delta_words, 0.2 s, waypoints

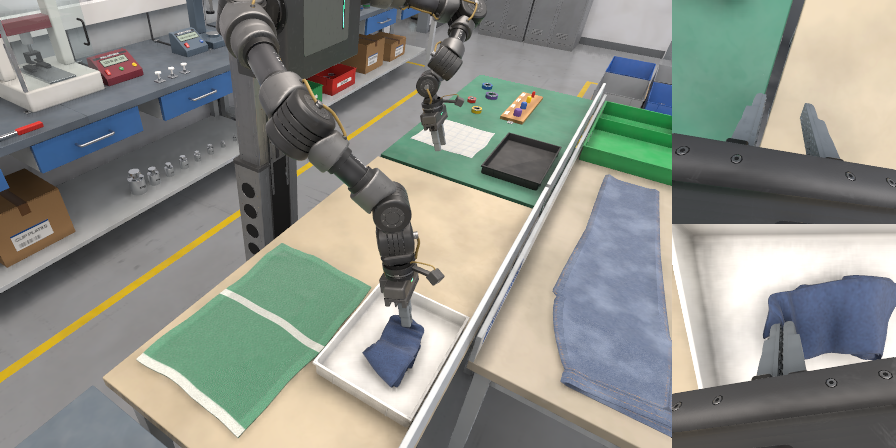R 184 792 681, 21 95 -22, -39 -13 -91, 2. L 374 717 1384, 30 94 -16, -47 0 -88, 40. Base. Camera 1692, 2 61 79, 100 -3 0

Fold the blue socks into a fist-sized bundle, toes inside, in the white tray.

R left 7 up 15 near 16 tipnear 4 tipleft 2 close 2 L down 1 tipaway 0 B500500500
